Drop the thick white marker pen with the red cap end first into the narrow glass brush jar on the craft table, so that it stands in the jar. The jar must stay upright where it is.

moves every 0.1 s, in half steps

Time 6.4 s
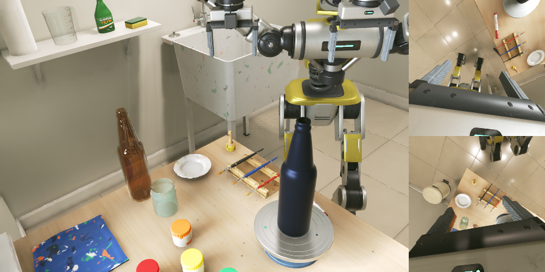C533 R514585482500600500599500485110e495548549 L586580444500600500401500514110e650540474

R500500500500500500485
R498516504498508495500
R493542510495522487485
R493566512493536477500
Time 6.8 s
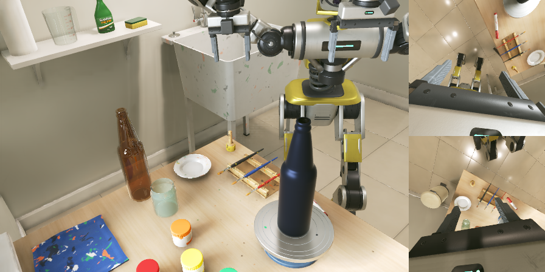C533 R513591484507600497597493475079e492552551 L586580444500600500401500514110e650540474

R495580511493542471485
R501582503497544468500e460588526
R508580492500542470485e472572518
R514580482504542467500e482554512
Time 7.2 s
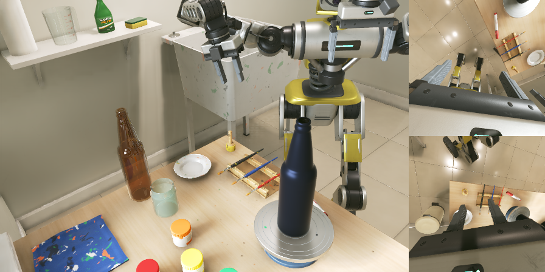C533 R514608483527596490580471447049e483570557 L586580444500600500401500514110e650540474

R520582469505542463484e488538503
R524580460509540460500
R531576455511538461500
R536568448512538462500
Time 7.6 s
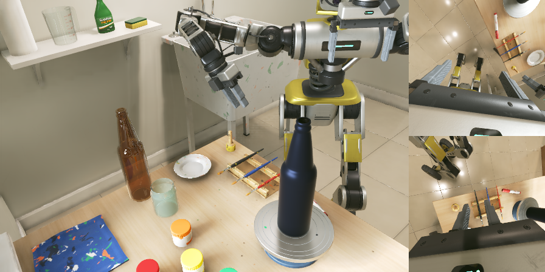C533 R520625474550585485549457424033e480578555 L586580444500600500401500514110e650540474

R538560443516538463500
R541552442517538466500
R541540442519538471500
R540528443521536477500
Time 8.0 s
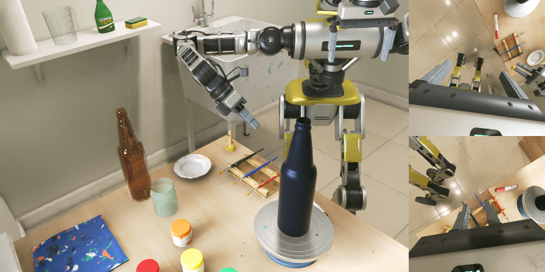C533 R529635462564574480516461409033e476595544 L586580444500600500401500514110e650540474

R540520443523536482500
R537514446523536488500
R536510448524534491500
R535508450525532493500
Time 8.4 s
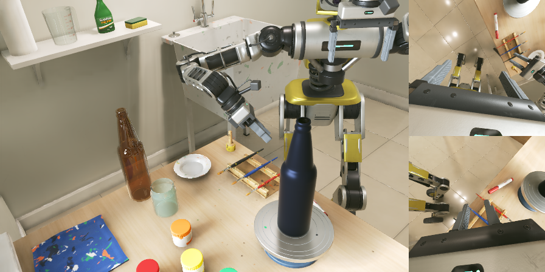C533 R537638451566572477489478403033e478613532 L586580444500600500401500514110e650540474

R537506446527534499500
R537504446527536503500
R538504449526536505500
R536508448527536508500
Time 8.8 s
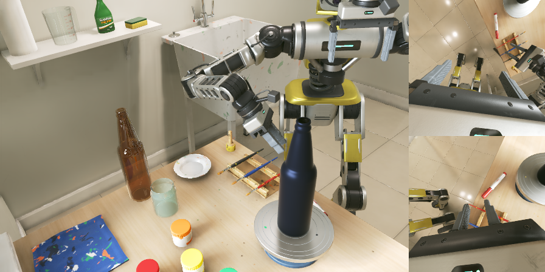C533 R545639439558578476465497406033e484620516 L586580444500600500401500514110e650540474

R537510444528540510500
R539512441527542514500
R538514443525544518500
R537520444523546521500
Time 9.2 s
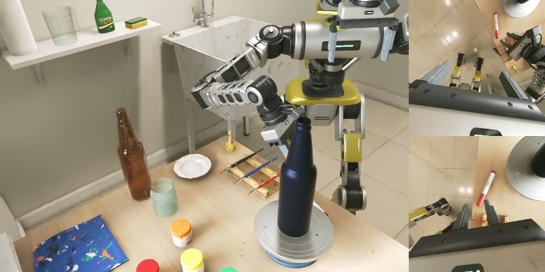C533 R554642427541588477437509423033e493621498 L586580444500600500401500514110e650540474

R534524447523546523500
R530530446519544526500
R525536443517546527500
R521538448513544525500
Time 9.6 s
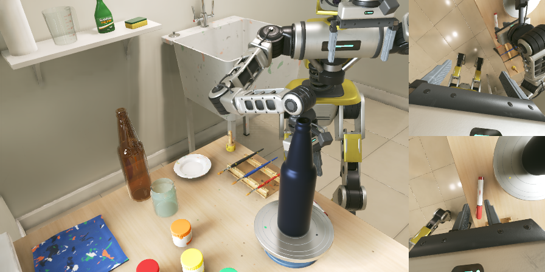C533 R560649415516597481414504449033e507618482 L586580444500600500401500514110e650540474

R516538454509538524500
R512534464506530520500
R508524473504524517500
R503514484502514510500
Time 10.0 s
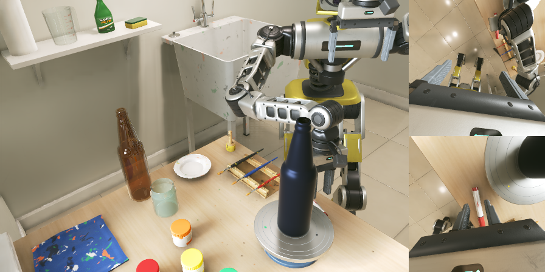C533 R562655409499599484406494467033e520617474 L586580444500600500401500514110e650540474

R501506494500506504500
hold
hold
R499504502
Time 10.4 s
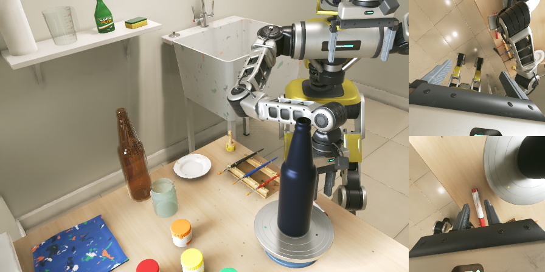C533 R562656408497599484405492469033e521616473 L586580444500600500401500514110e650540474

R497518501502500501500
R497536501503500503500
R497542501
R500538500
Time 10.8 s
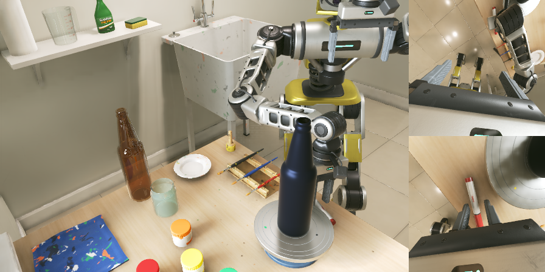C533 R562663408495599485405491469033e522619473 L586580444500600500401500514110e650540474

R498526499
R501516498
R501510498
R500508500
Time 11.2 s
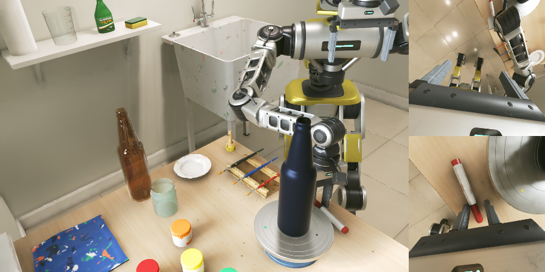C533 R562666408495599485405491469033e522620474 L586580444500600500401500514110e650540474

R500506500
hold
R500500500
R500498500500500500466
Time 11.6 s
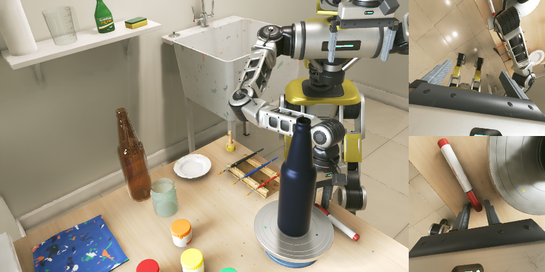C533 R562667408495599485405491469033e522621474 L586580444500600500401500514110e650540474

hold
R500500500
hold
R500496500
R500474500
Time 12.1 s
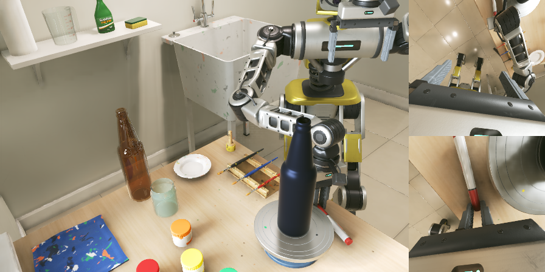C533 R562667408495599485405491469017e522620474 L586580444500600500401500514110e650540474

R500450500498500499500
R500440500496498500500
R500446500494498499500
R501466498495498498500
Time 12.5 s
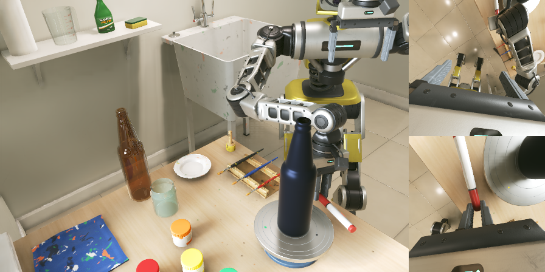C533 R562656408496598482406490468017e520616473 L586580444500600500401500514110e650540474

hold
R500500500
hold
R500502504
R495504515504496502500
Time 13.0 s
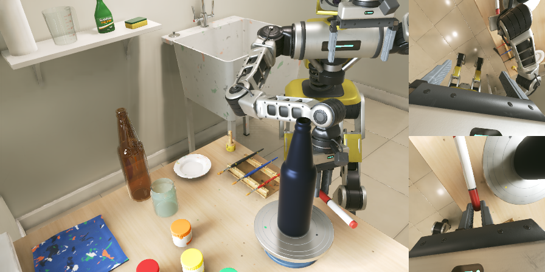C533 R562654408497598481406491468017e519616473 L586580444500600500401500514110e650540474

R490510528505492502500
R486518542507490503500
R486526551510488502500
R485532548510488502500
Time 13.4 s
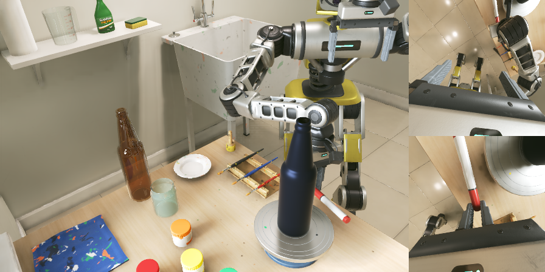C533 R559658416496599486409491461017e515618477 L586580444500600500401500514110e650540474

R487536540507490503500
R492532527505494502500
R495526515504496502500
R499520506
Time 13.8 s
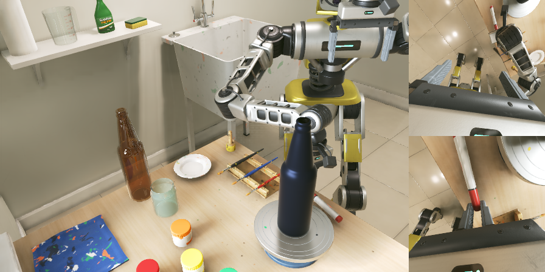C533 R557664422495599490411491455017e511621480 L586580444500600500401500514110e650540474

R499516502500500500517
hold
hold
hold
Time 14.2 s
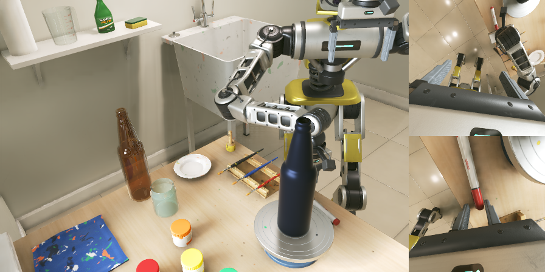C533 R557666423495599490411491455034e511622480 L586580444500600500401500514110e650540474

hold
R500490500
R502478496
R508466486498500499500
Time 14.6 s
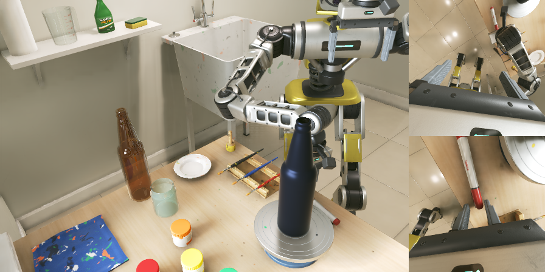C533 R557664422495599490411491455034e511621480 L586580444500600500401500514110e650540474

R515464471496498500500
R525466452493498501500
R534472438493500501500
R535480435493500501500
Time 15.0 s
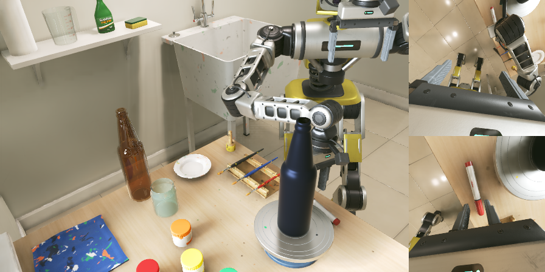C533 R562657413495599486411489455034e518616474 L586580444500600500401500514110e650540474

R531488439493498501500
R525494454493498501500
R515498470496500500500
R506498485
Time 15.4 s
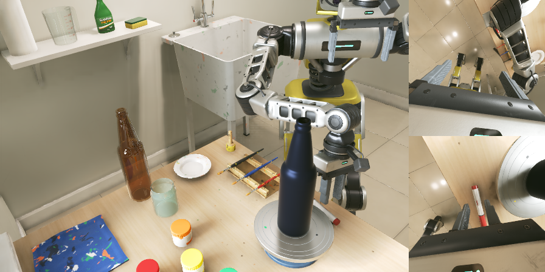C533 R568655403494598482412486455034e527613469 L586580444500600500401500514110e650540474

R502500495498500499500
hold
hold
R496520498500498500500
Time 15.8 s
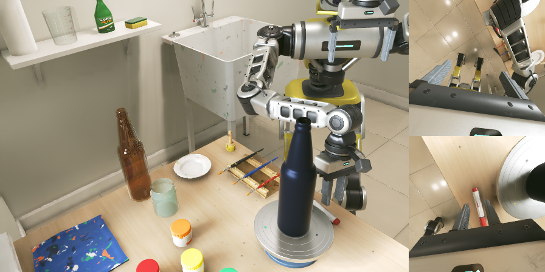C533 R568655402494598481412486455034e528613469 L586580444500600500401500514110e650540474

R493538497
R493546497500498500500
R496540498
R498526499
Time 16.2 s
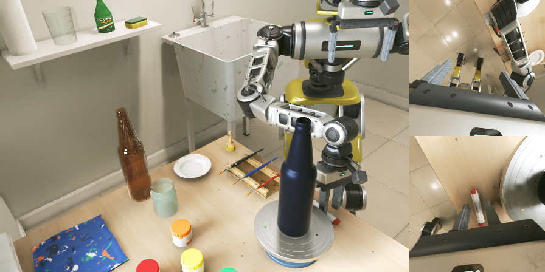C533 R567664402495598481412486454034e528617470 L586580444500600500401500514110e650540474

R499516497
R499510497
R500508500
R500504500
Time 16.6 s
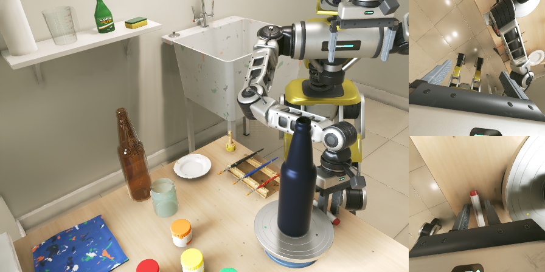C533 R567666401495598481412486454034e528618471 L586580444500600500401500514110e650540474

hold
R500500500500500500466
hold
hold
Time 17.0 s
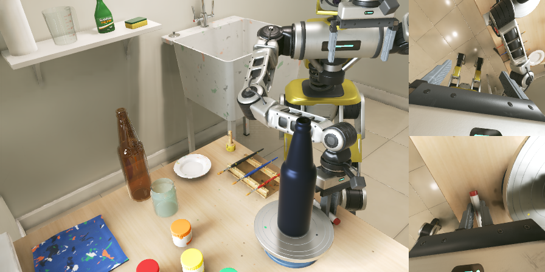C533 R567667402495598481412486454016e528618471 L586580444500600500401500514110e650540474

hold
R500496500
R500474500
R500450500
R500440500498500499500
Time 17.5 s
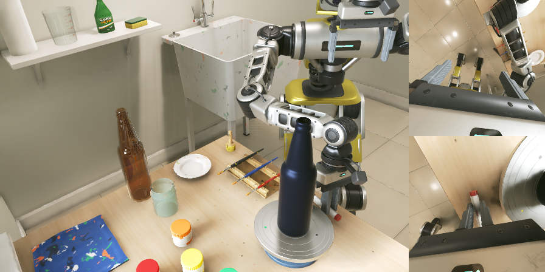C533 R567663401495598481412486454016e527615470 L586580444500600500401500514110e650540474

R501446498495498498500
R502466501
hold
R500500500
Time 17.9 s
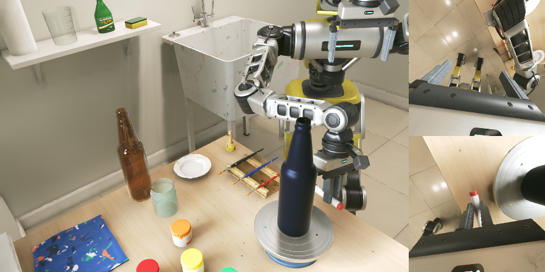C533 R567654402496598478413486453016e526612470 L586580444500600500401500514110e650540474

hold
hold
hold
R496474509491494496500e479506508
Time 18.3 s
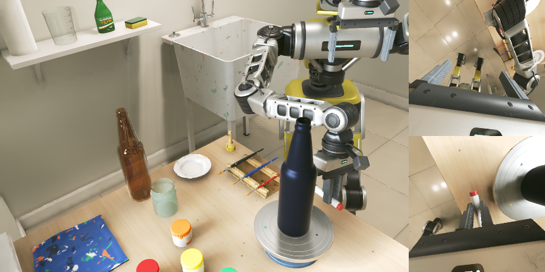C533 R567653402496597478413486453016e526612470 L586580444500600500401500514110e650540474

R486444516482486492500
R460426522471480487500
R436424522463476484500
R411434518458476482500
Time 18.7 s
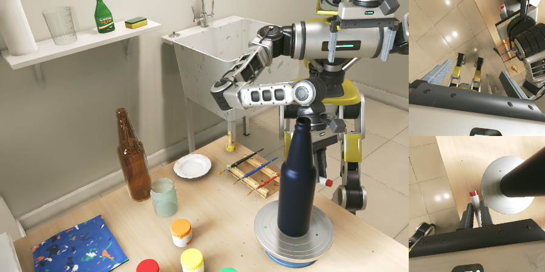C533 R557638406511589456419482444016e509613479 L586580444500600500401500514110e650540474

R394448513457478483500
R383460508457482483500
R380466504458486482500
R379470502456492481500
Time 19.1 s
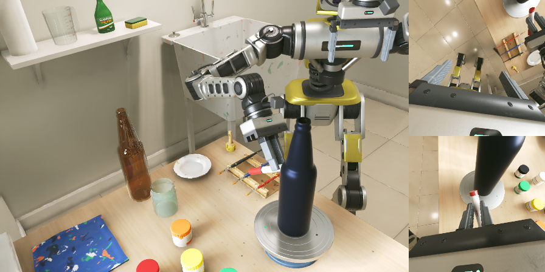C533 R532630407528569433423474441016e488615502 L586580444500600500401500514110e650540474

R381474498456496481500
R384474495456500481500
R388472490454506480500
R392470488452516479500
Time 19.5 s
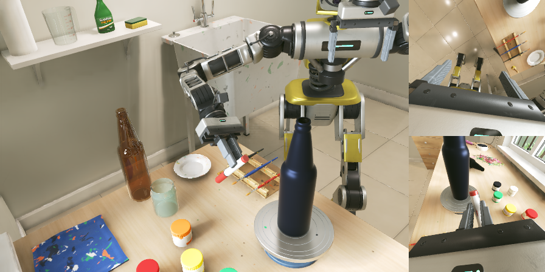C533 R508624406534538414418468453016e480616522 L586580444500600500401500514110e650540474

R396472487452524479500
R406472491453530482500
R413474495456534481500
R420478502460540482500
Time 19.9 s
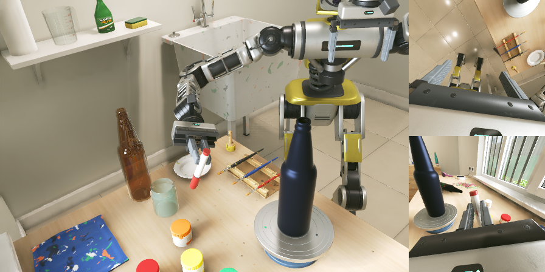C533 R487618404516503401406471484016e481621530 L586580444500600500401500514110e650540474

R425482511465542485500
R433480523472540490500
R435486533478540490500
R436492537482538492500
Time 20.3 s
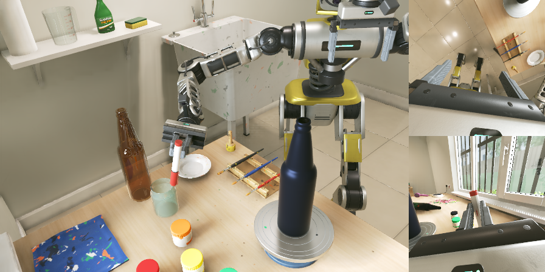C533 R473615410486484402404479518016e480618535 L586580444500600500401500514110e650540474

R444502534488534493500
R457504529493528495500
R468506523497522497500
R484504512499512497500
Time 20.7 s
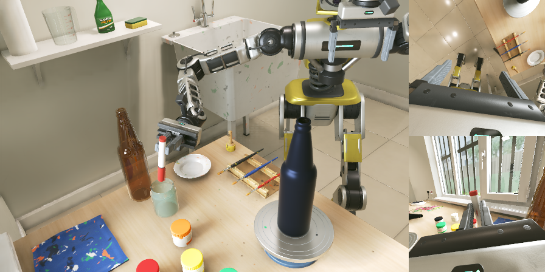C533 R464616415467481408408483536016e479616538 L586580444500600500401500514110e650540474

hold
hold
hold
hold
R495524498501504494500
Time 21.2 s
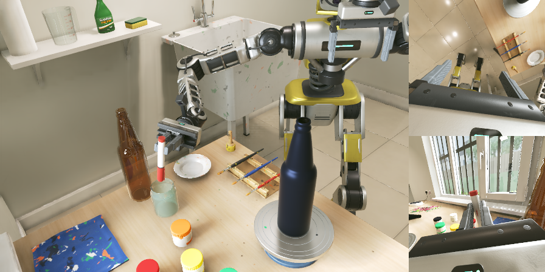C533 R464616415467481408408483537016e479616538 L586580444500600500401500514110e650540474

R489552495504508486500
R485570494505510485500
R485572495505510485500
R486568496507510484500
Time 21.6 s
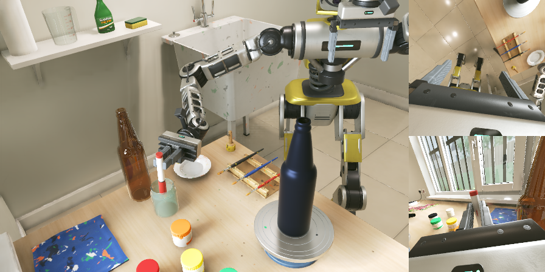C533 R461629414459487410410492542016e481623535 L586580444500600500401500514110e650540474

R486560496506508485500
R491546496504508491500
R495534498503506493500
R496516498
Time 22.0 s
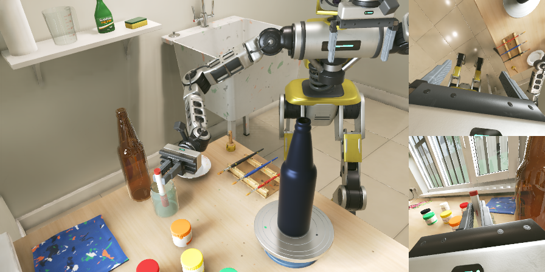C533 R459639414453494412412498547016e483628533 L586580444500600500401500514110e650540474

hold
R500500500
hold
R500500500500500500528
hold
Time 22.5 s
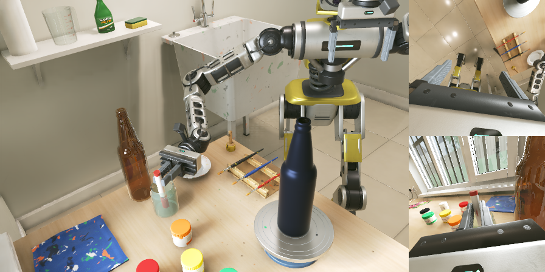C533 R459640413453495412412498547016e483628533 L586580444500600500401500514110e650540474

hold
hold
R501498503
R509486519
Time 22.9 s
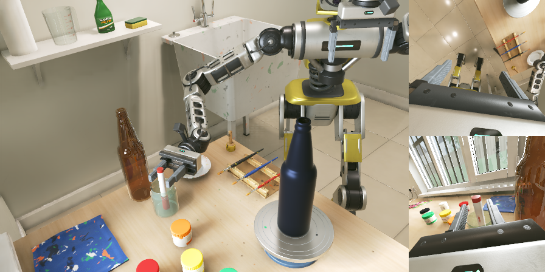C533 R459640414453495412412498547044e483628533 L586580444500600500401500514110e650540474

R519474537
R528464551
R531458559
R532458556
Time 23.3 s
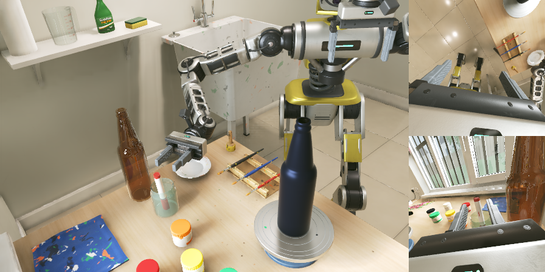C533 R464633424453495412412498547044e479616541 L586580444500600500401500514110e650540474

R528466545
R517482527
hold
hold
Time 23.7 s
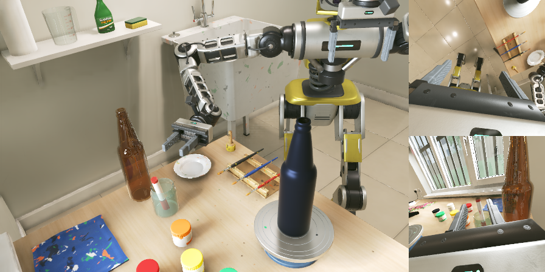C533 R468628430453495412412498547044e477605544 L586580444500600500401500514110e650540474

hold
hold
hold
hold
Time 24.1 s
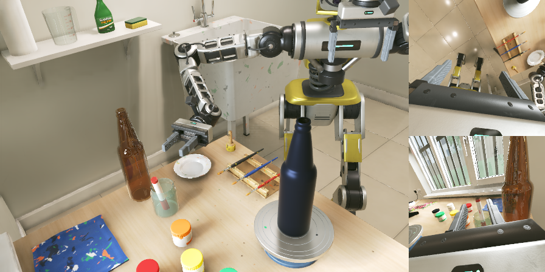C533 R468628430453494412412498547044e477605544 L586580444500600500401500514110e650540474

hold
hold
hold
hold
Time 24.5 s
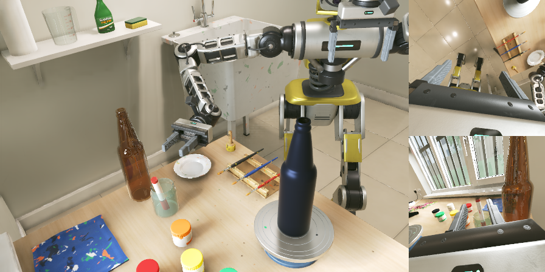C533 R468628430453494412412498547044e477605544 L586580444500600500401500514110e650540474

done
